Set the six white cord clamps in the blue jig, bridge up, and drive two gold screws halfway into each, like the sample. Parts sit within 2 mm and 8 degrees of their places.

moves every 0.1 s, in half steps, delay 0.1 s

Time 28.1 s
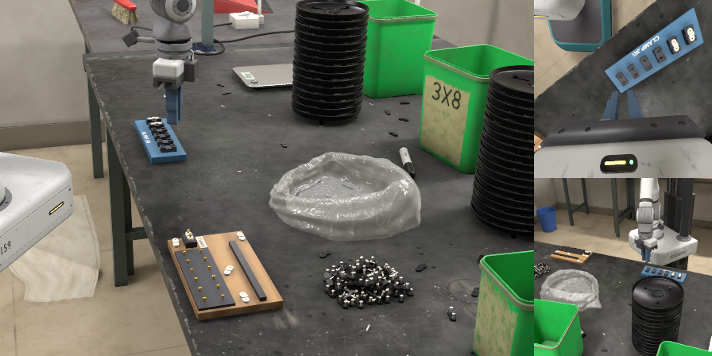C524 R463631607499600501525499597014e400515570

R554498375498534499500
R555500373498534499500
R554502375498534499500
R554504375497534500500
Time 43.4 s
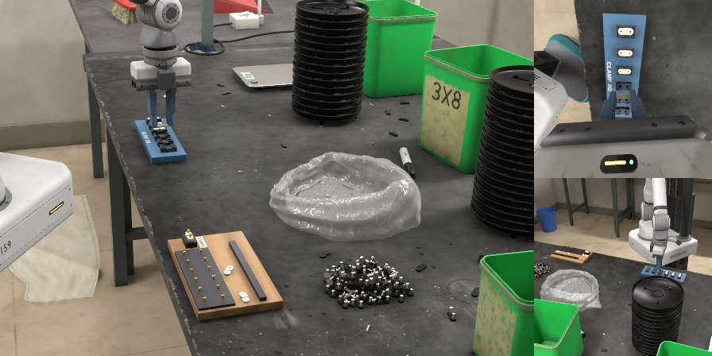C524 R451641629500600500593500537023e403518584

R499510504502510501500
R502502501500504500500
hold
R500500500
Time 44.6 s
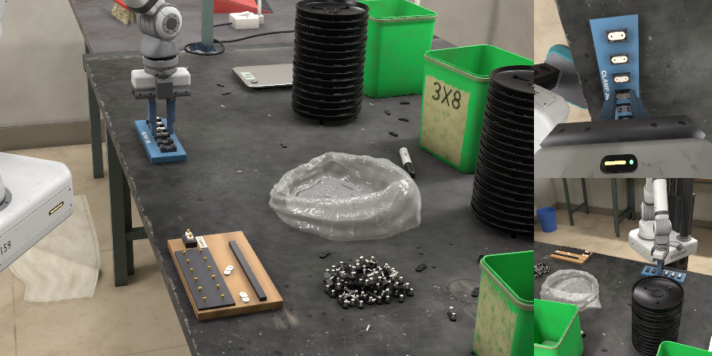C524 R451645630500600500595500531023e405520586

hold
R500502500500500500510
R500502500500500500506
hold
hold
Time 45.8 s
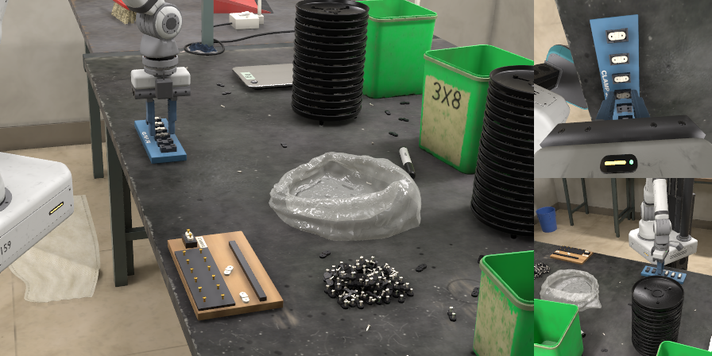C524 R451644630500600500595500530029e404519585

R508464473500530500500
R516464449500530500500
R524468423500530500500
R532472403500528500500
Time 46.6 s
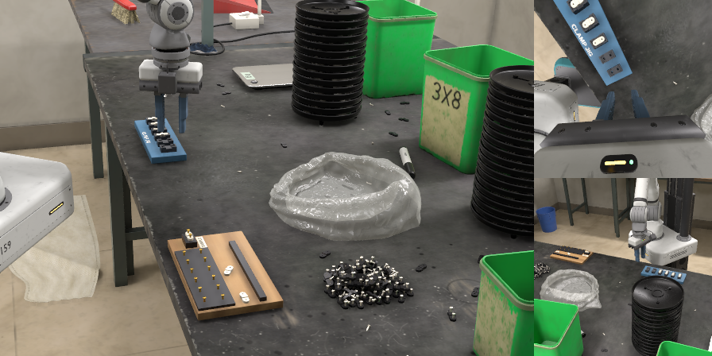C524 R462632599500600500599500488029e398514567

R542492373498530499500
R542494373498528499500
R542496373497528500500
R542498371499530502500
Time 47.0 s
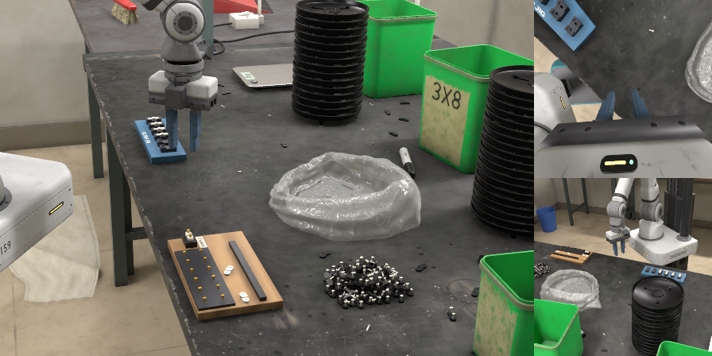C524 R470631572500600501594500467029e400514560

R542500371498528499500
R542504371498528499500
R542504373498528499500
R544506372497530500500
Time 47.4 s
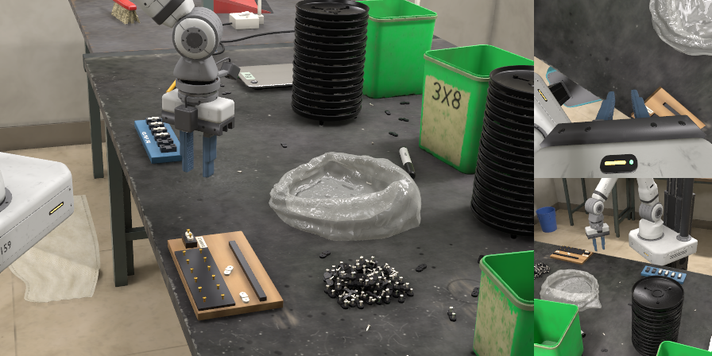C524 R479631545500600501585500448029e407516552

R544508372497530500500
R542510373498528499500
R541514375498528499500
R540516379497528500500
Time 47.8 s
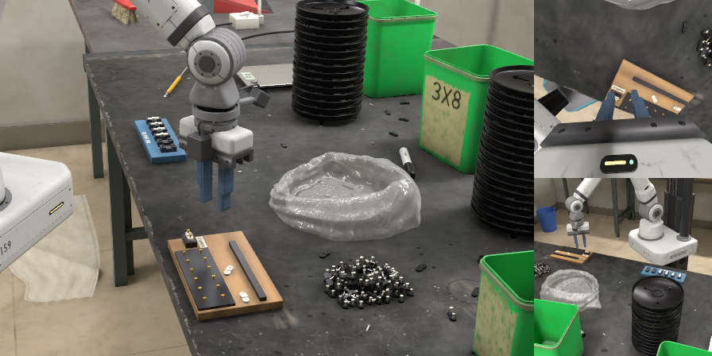C524 R487632518500600501572500431029e417521541

R536518391499528502500
R532520403500530500500
R528520418498530499500
R523522432498528499500
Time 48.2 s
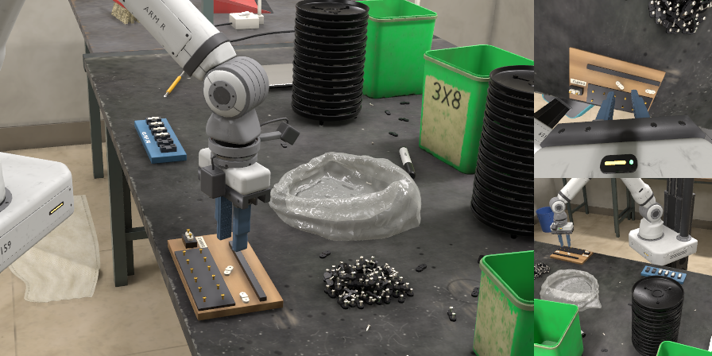C524 R495636496500600501555501417029e426529530

R518524448498528499500
R513524460498528499500
R508522476497522500500
R504518488499514502500
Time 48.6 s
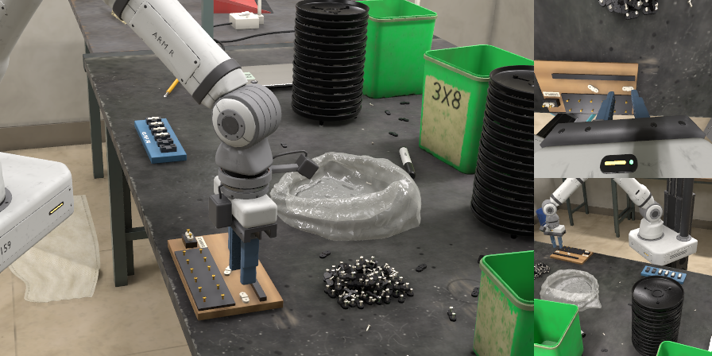C524 R498641486500600500538500407029e430534525

R502508497500506500500
R500502500
hold
hold
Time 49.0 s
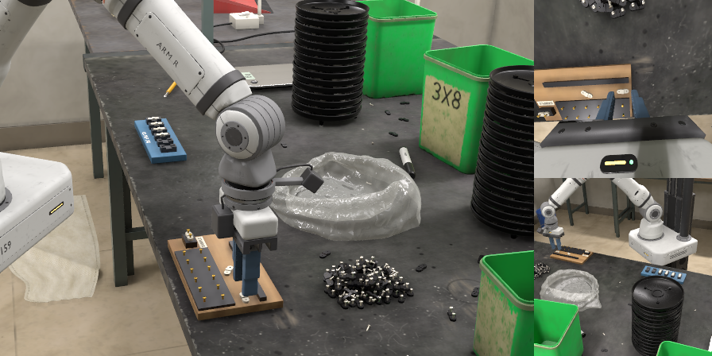C524 R498643485500600500534500406029e431535524

R500506500
R500512500500498500500
R500516500
R500514500
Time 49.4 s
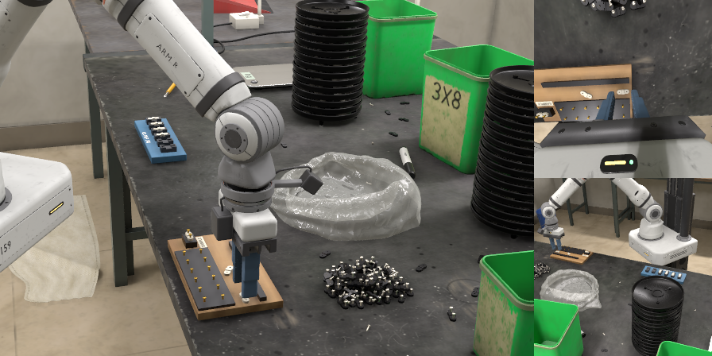C524 R498645485500600500534500406029e431535524

R499510502
R499508502
R500506500
R500506500
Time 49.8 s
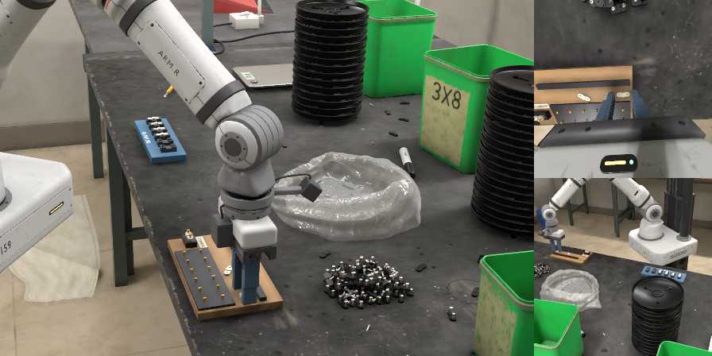C524 R498647485500600500534500406029e432536523

hold
R500502500500500500471
hold
hold
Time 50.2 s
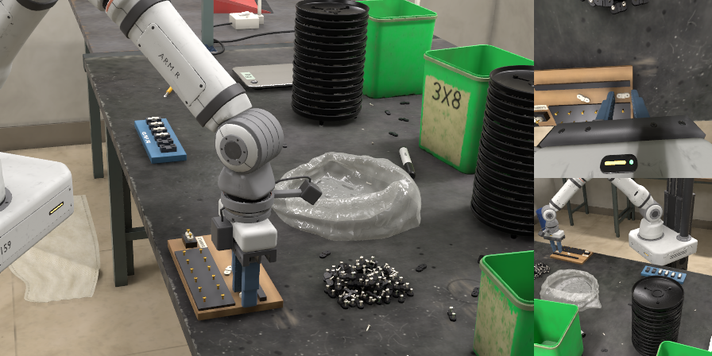C524 R498648485500600500534500406029e432536523

hold
hold
hold
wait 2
R499486502
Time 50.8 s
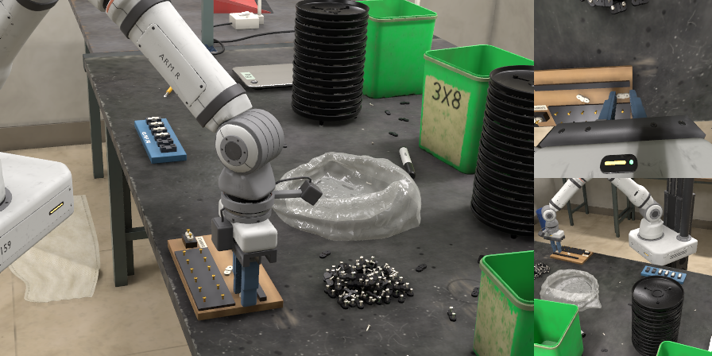C524 R499648485500600500534500406023e432536523

R496470505500498500500
R492458524500486500500
R485454549500474500500
R474458579500468500500
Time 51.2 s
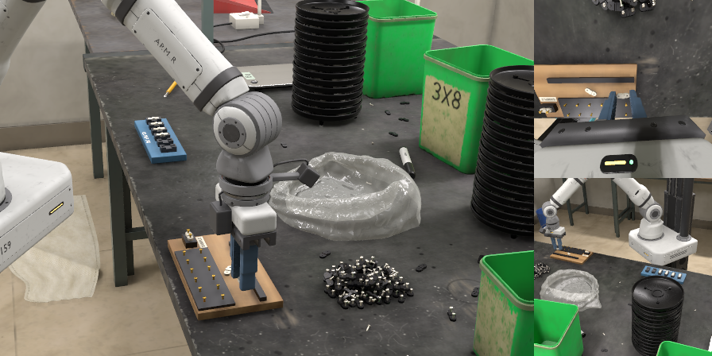C524 R497640490500600500543500410023e428531527

R466464603500466500500
R462472617500466500500
R459478625502466501500
R457482631502466501500
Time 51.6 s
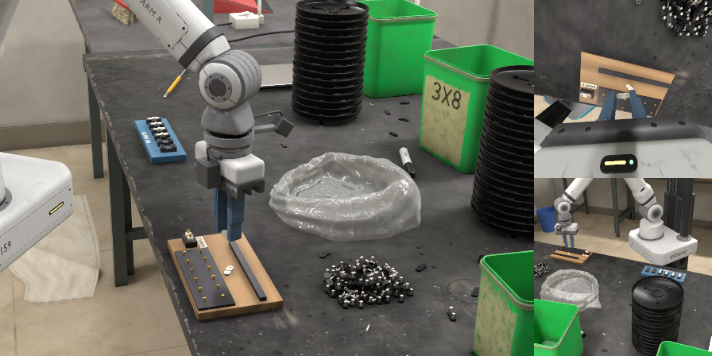C524 R489634514500600499564499423023e418522541

R457486631502468501500
R457490631502468501500
R457494631502466501500
R458496632503466500500
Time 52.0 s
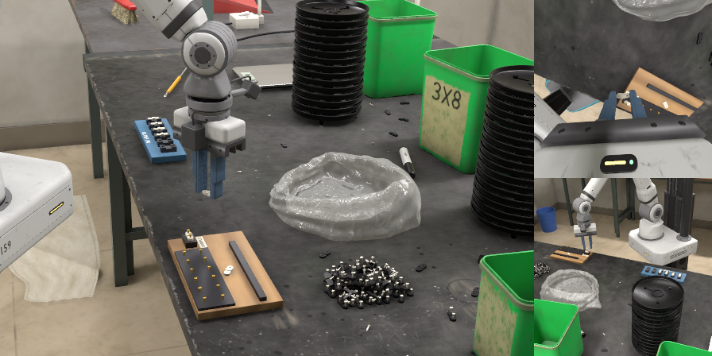C524 R480632542500600499581500441023e407516552

R457496631503466500500
R457500631502466501500
R458502632502468501500
R458504632502468501500
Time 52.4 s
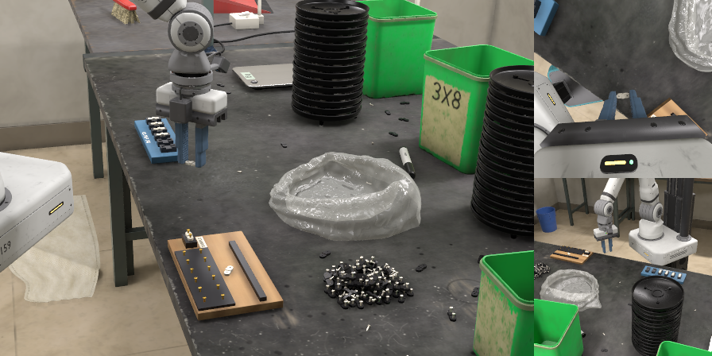C524 R471632569500600499593500463023e400514560

R458506632502466501500
R459510631502466501500
R460514626503466500500
R463516616503468500500
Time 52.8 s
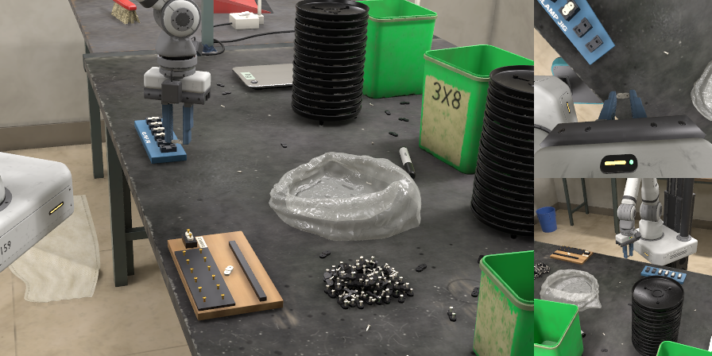C524 R462633596500600499599500487023e398514568

R468518604502468501500
R473520590502466501500
R478522577502466501500
R483522561500466500500
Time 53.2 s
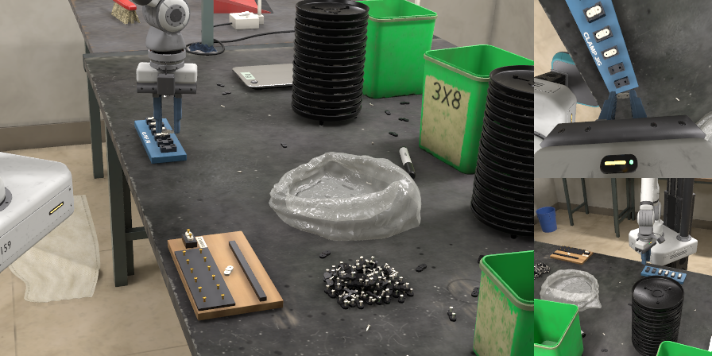C524 R456638616500600500599500512023e401516576

R488524544500468500500
R492522527502476501500
R496518512502484501500
R499510504
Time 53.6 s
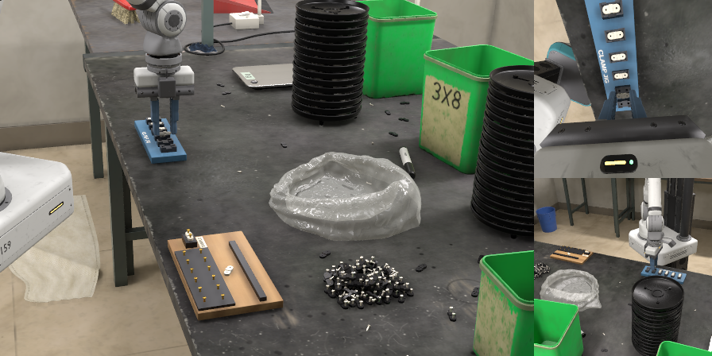C524 R454642622500600500595500530023e403518581

hold
hold
hold
R500506500500498500500
R500510500500496500500
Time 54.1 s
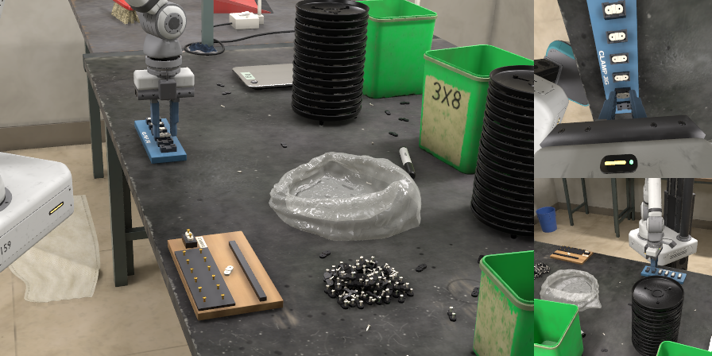C524 R454643622500600500595500531023e404518581

R500510500
R501508498
hold
R500504500
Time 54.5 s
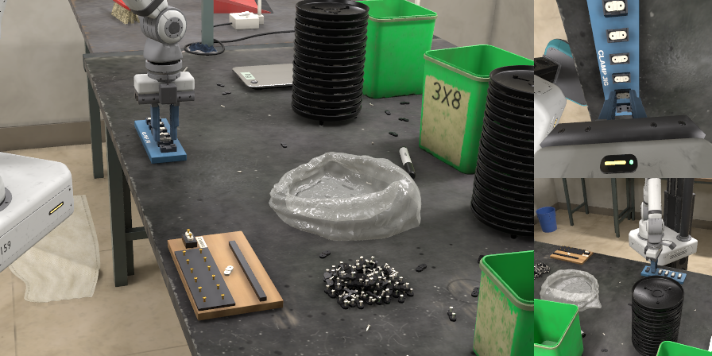C524 R454645622500600500595500532023e405519582

hold
hold
R500502500500500500510
R500502500500500500506
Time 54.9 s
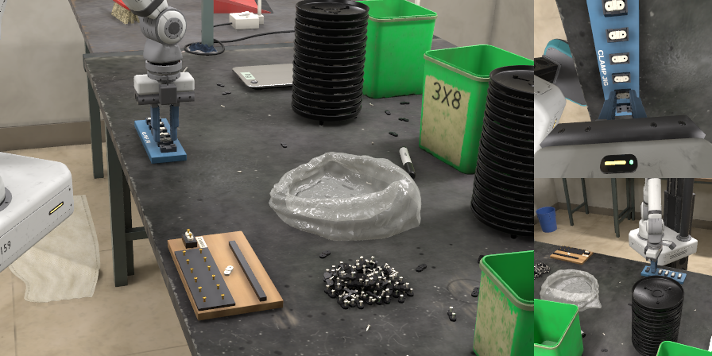C524 R454645622500600500595500532026e405519582

hold
hold
hold
hold
R500498500
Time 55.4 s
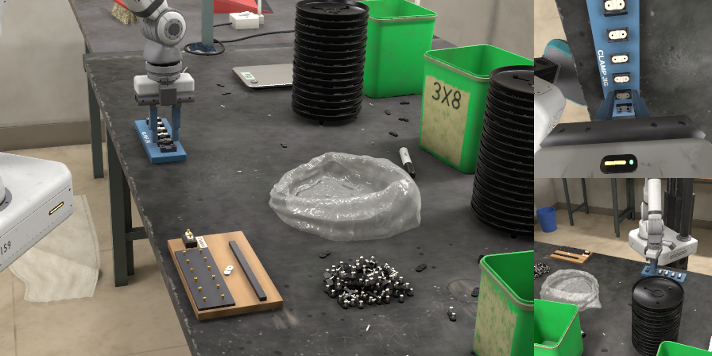C524 R454645622500600500595500532031e405519582

R500496500
R500494500
hold
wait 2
R500486500500512500500
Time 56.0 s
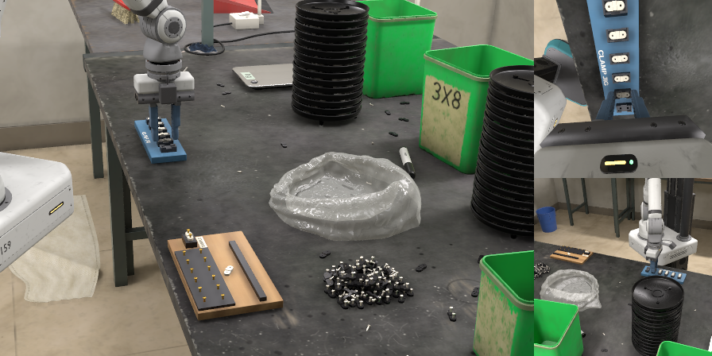C524 R454645622500600500595500532029e405518582

R502472494500526500497
R508462476500532500500
R515460451500532500500
R524464423500532500500
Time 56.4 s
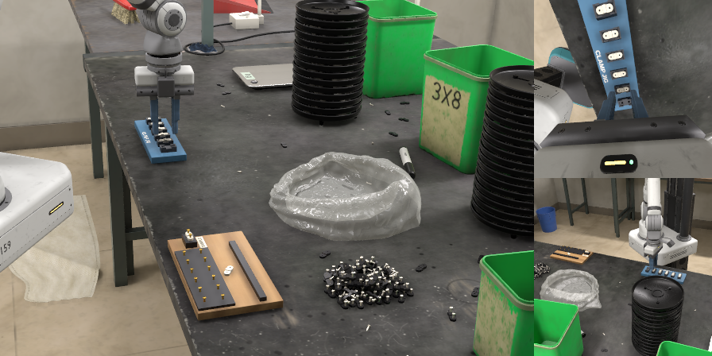C524 R455639619500600500599500515026e401516577

R532470401500532500500
R538478385498532499500
R540482377498532499500
R541486372498532499500
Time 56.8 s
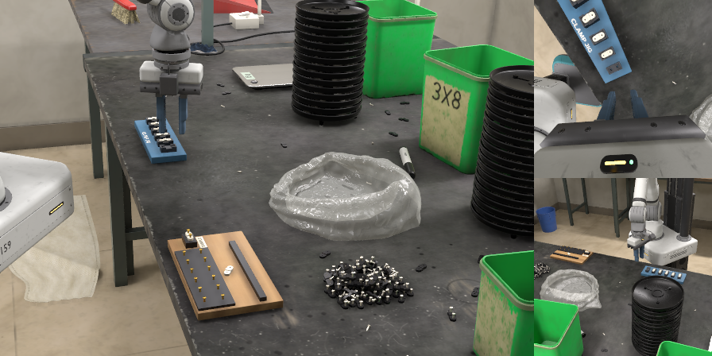C524 R462633597500600500600500491026e398514567

R542490371499530502500
R542494371499530502500
R542498371498532499500
R542500371498532499500
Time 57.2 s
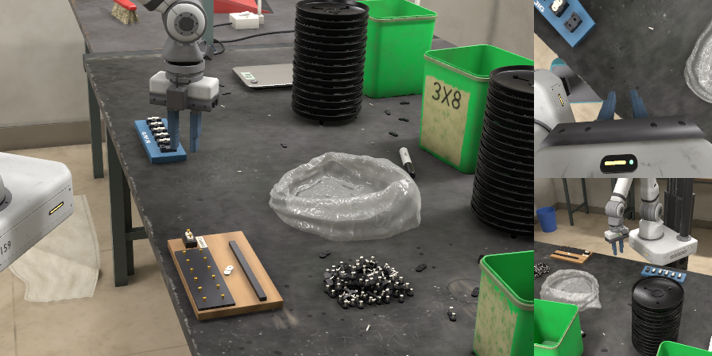C524 R471631570499600501595501468026e400514559

R542502371497532500500
R544506372497532500500
R544510372498530499500
R542512373498530499500
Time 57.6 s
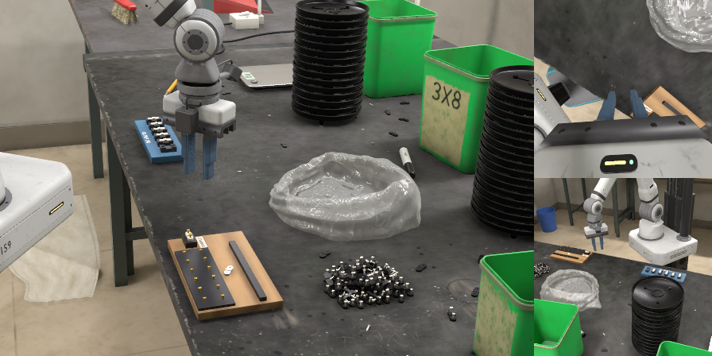C524 R479631543500600501585501447026e408516551

R540514377497532500500
R536518389497532500500
R533520402498532499500
R528522415498530499500
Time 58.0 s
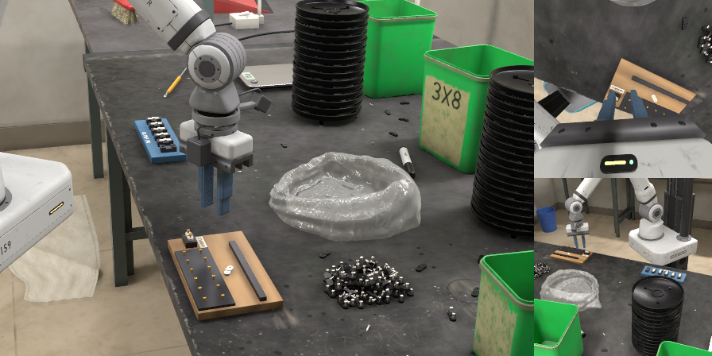C524 R487634519500600501570501429026e417522541

R524524430497530500500
R519528446497532500500
R512528461498532499500
R507522478500524500500
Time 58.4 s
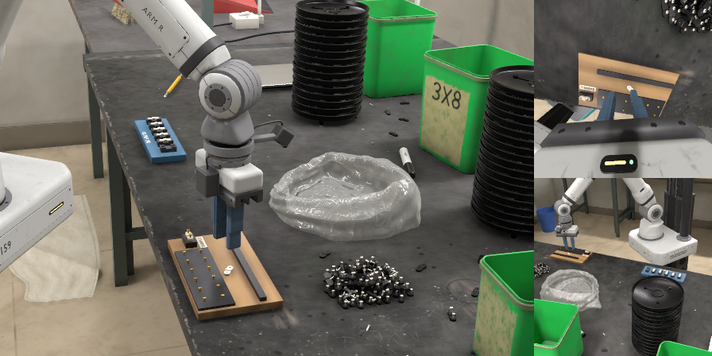C524 R492640505500600500552500414026e424527535

R503516490500516500500
R502510497
hold
R500500500
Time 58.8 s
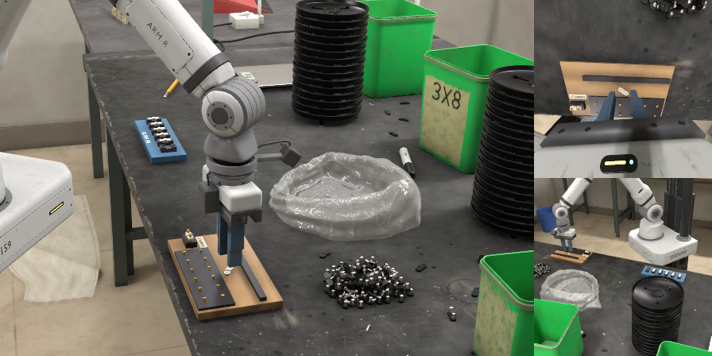C524 R492643503500600500543500410026e426528533

hold
hold
R500506500
R500512500
R500514500
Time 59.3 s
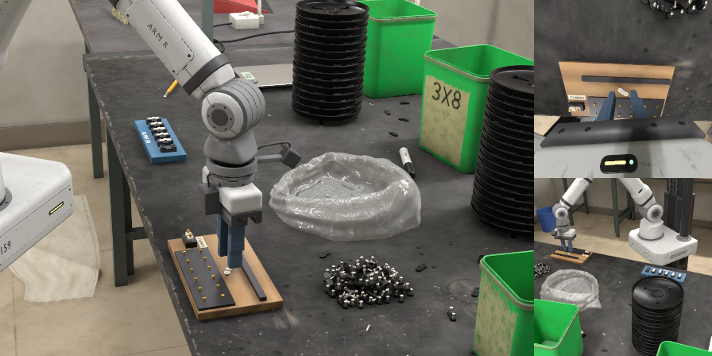C524 R493644503500600500543500410026e426528533

R499512502
R499512502
R500510500
R501508498
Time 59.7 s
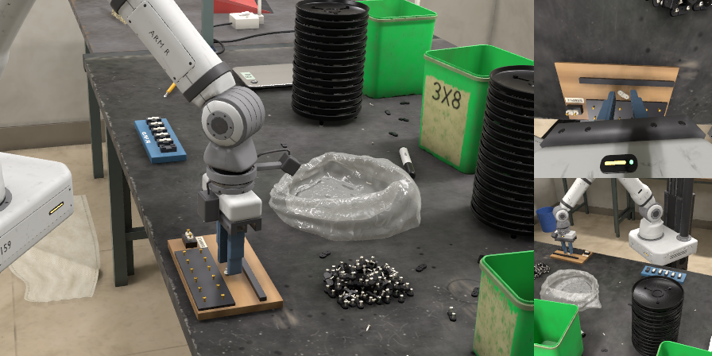C524 R492647503500600500543500410026e427529532

R500504500
R500502500
R500502500500500500474
hold
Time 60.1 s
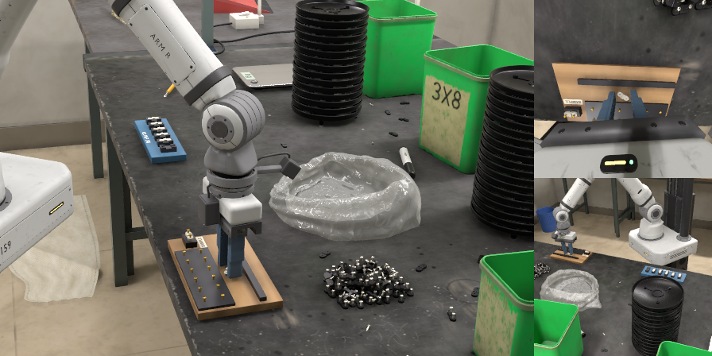C524 R493648503500600500543500410026e428530532

hold
hold
hold
hold
